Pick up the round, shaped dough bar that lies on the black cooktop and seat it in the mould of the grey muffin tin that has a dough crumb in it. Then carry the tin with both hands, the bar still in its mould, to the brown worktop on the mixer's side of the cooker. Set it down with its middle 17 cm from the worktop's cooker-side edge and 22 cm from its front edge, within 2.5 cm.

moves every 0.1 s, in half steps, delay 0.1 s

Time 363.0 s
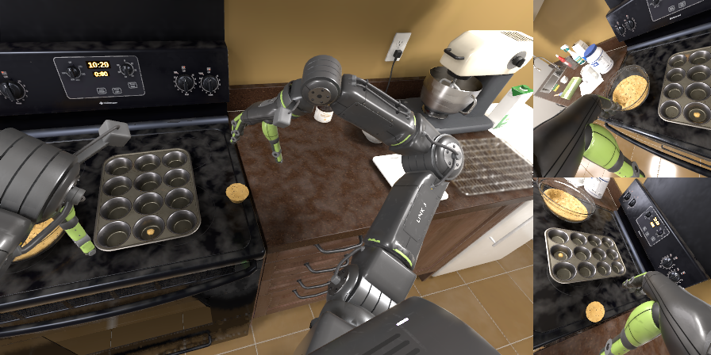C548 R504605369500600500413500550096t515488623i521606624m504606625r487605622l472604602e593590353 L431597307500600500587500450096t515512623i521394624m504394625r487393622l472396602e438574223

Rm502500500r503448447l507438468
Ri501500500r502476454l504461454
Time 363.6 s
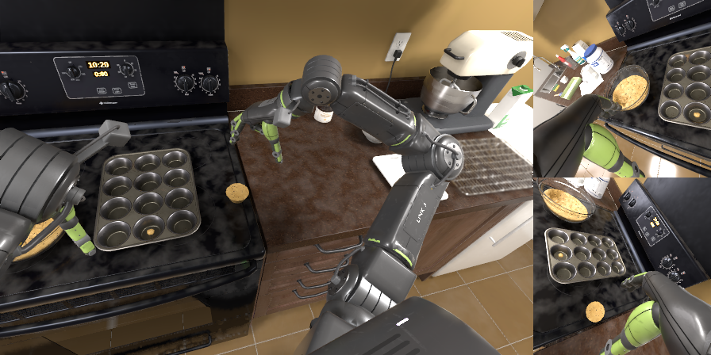C548 R504605369500600500413500550096t515488623i524605624m506606625r490540568l478539562e593590353 L431597307500600500587500450096t515512623i521394624m504394625r487393622l472396602e438574223

Rl501500498 Li501500500r500511501l500502501
Li502500500m501500500r500542494l502524507
Rl500500499 Lm502500500r502564467l506554496
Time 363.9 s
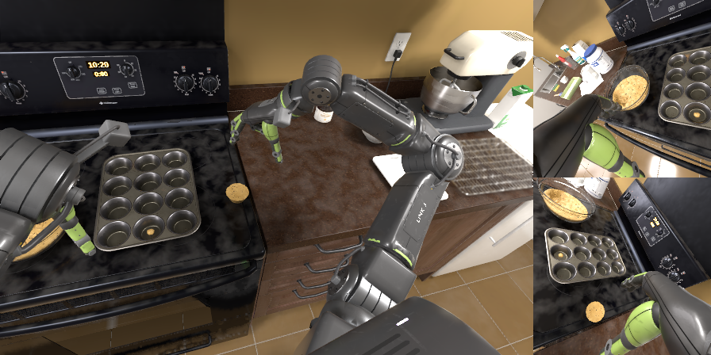C548 R504605369500600500413500550096t515488623i524605624m506606625r490540566l479539560e593590353 L431597307500600500587500450096t515512623i521394624m504394625r487395622l472396602e438574223

Li502500500r503553448l507562468
Lr502524454l504539454
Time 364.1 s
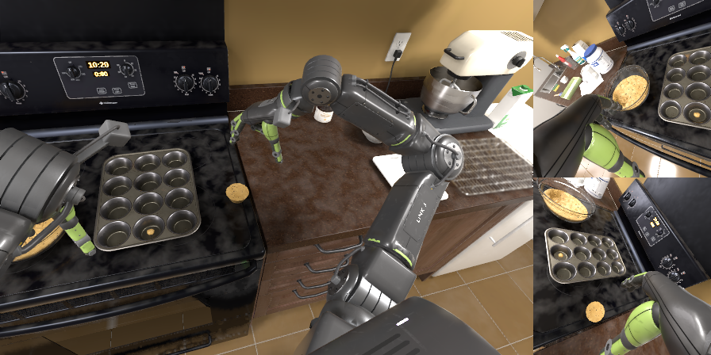C548 R504605369500600500413500550096t515488623i524605624m506606625r490540566l479539560e593590353 L431597307500600500587500450096t515512623i523395624m505394625r488435615l474421609e438574223

Lr501504475l502513462
Ll500499484
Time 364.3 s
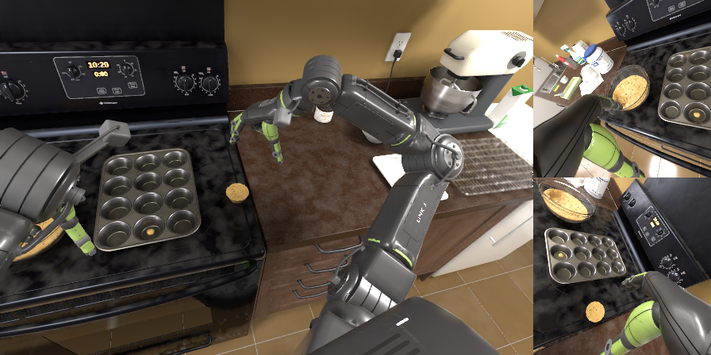C548 R504605369500600500413500550096t515488623i524605624m506606625r490540566l479539560e593590353 L431597307500600500587500450096t515512623i524395624m506394625r490460575l478462577e438574223

Rt500501500i500499500m500499500 Lt500499500i500501500m500501500r500500496l501500495
R500500498t500511501i500492501m500489500 L500502498502502500500t500488501i500515501m500512500l501500498
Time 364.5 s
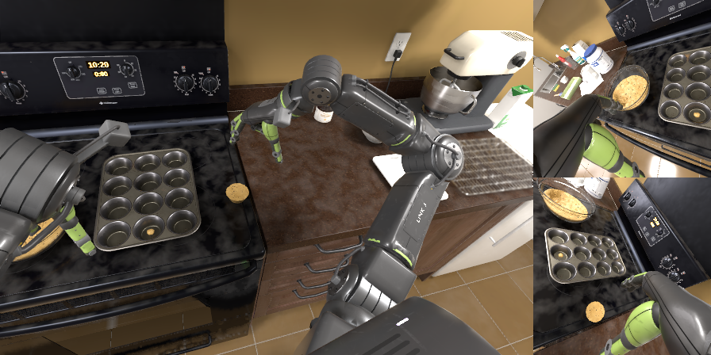C548 R504605369500600500413500550096t515488623i524605624m506606625r490540566l479539560e593590353 L431597307500600500587500450096t515512623i524395624m506394625r490460568l478461562e438574223

R498502500500502500500i500492501 L498506498506508503500
R496508502500504500500t500507501i500493501m500495500 L494514495512514505500t500485501i500513500m500512500l500500499
